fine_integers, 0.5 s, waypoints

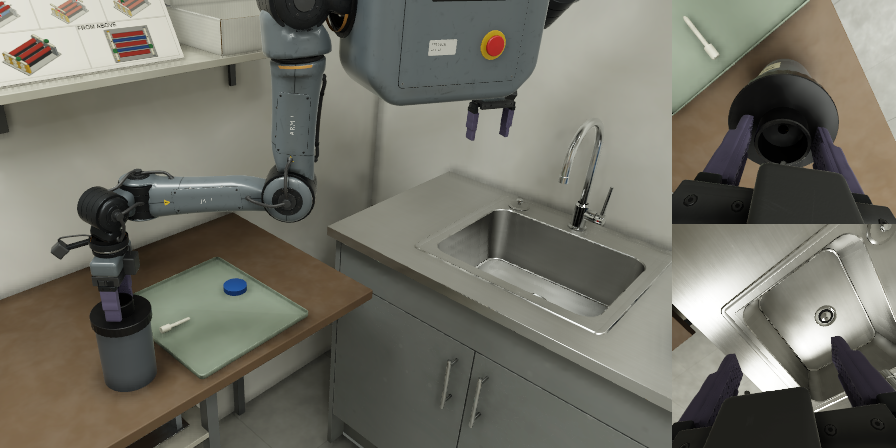R 314 -380 371, 0 0 -100, 0 -100 0, 94. L 107 578 181, 0 0 -100, -94 35 0, 62. Base. Camera -928 558 888, 81 -34 -47, -36 -93 4
31438,-37955,37135,-31406,-13,-15,9400,10714,57831,18136,-17900,25785,-46,6242,0,0,0

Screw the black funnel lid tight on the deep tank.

31428,-37959,37134,-31408,-14,-10,9400,10654,57878,17881,-21069,23243,-4,4244,0,-9,0
